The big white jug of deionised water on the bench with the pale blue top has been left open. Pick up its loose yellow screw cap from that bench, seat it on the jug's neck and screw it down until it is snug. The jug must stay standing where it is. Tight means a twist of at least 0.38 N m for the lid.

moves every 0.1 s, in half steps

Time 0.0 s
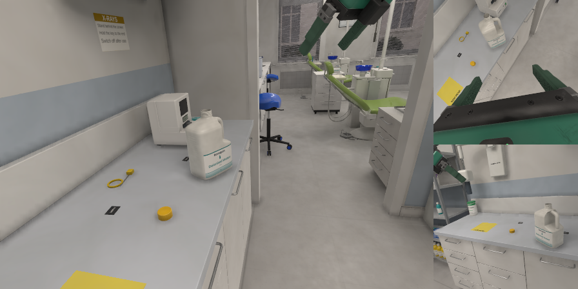C522 R554506387469575558587499549110e616525313

hold
B504500500
B514500500
B529500500
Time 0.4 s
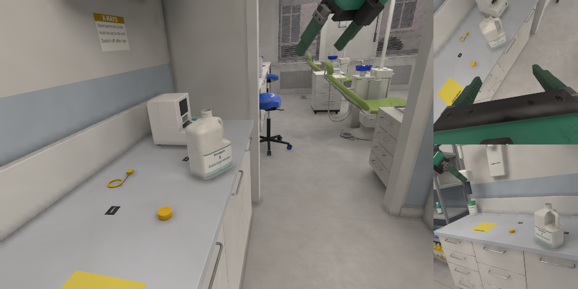C522 R551507388469575558587499549110e614525314

B542500500
B551500500
B557500500
B560500500
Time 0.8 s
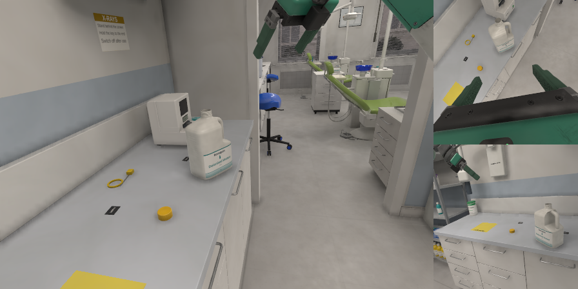C522 R528506393469575558587499549110e594525319

B560500500
B553500500
B544500500
B534500500
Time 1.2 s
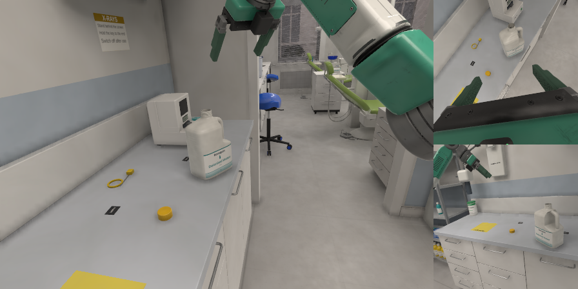C522 R507506399469575558587499549110e571525324

B521500500
hold
hold
hold
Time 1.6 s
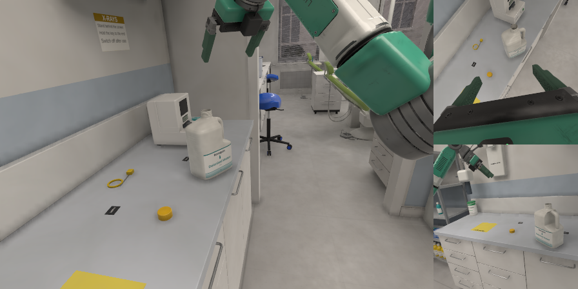C522 R504506399469576558587499549110e565525326

hold
hold
R488520502499492498470
R474544503497484499500
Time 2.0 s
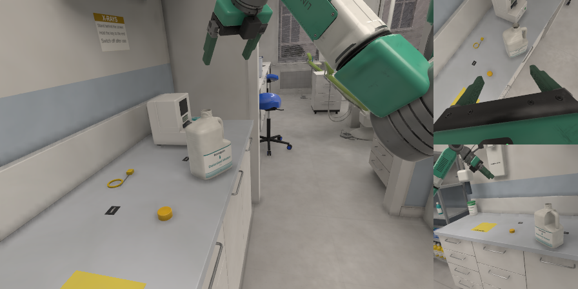C522 R502509400467576556585499552089e566526326

R460568506495478498500
R452582507495472498500
R446590509495468498500
R448590509496468500500
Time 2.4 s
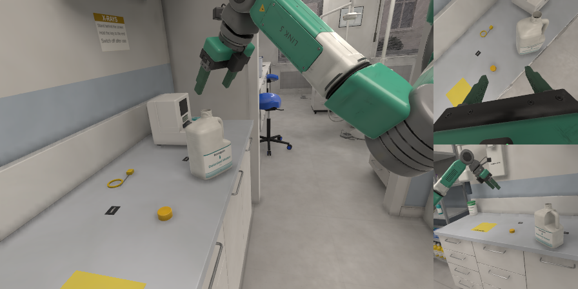C522 R491527401458579545573499568080e566533327

R446590509496468500500
R448590509498468501500e496544525
R448590509498466501500
R448592509499466503500
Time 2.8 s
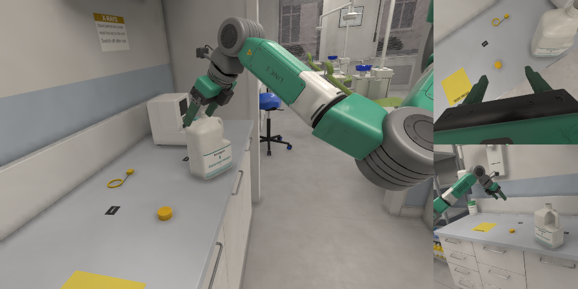C522 R480546403449580533555500584080e565541332

R445590508497466503500
R447590507498468505500
R448590509500468504500
R452590507500468506500
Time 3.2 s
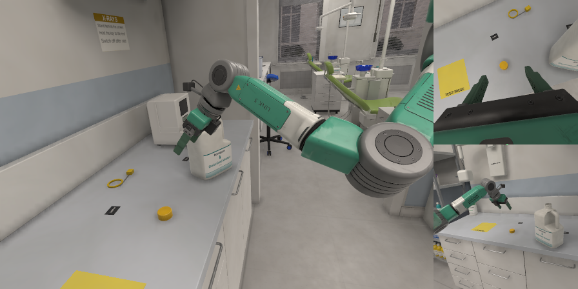C522 R469566405441579519533502594080e564549339

R452588507500466506500
R452592507500466506500
R451592505501468508500
R453592505502468510500
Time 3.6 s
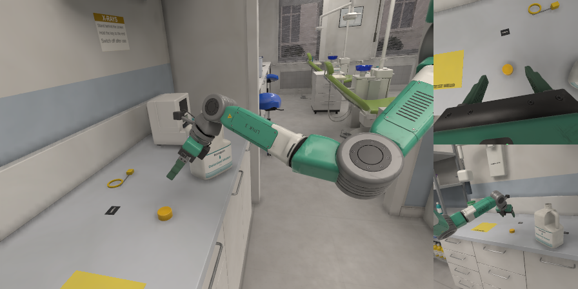C522 R458586406435576505510502600080e562557348

R455592506502468510500e492524548
R458590507502470510500e482500537
R465578502502474510500e477486525
R474560499502480510500e480484520
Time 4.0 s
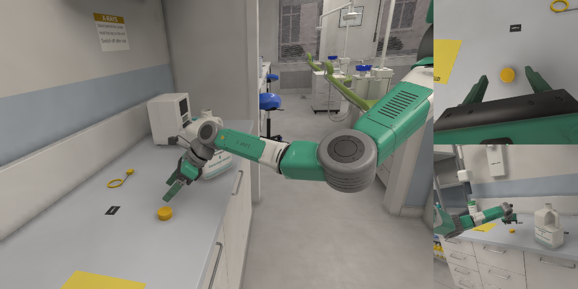C522 R450604407430571492489501599080e559558357

R485540499501486508500e486486514
R493524498500492504500e491490510
R497512497e495496504
hold
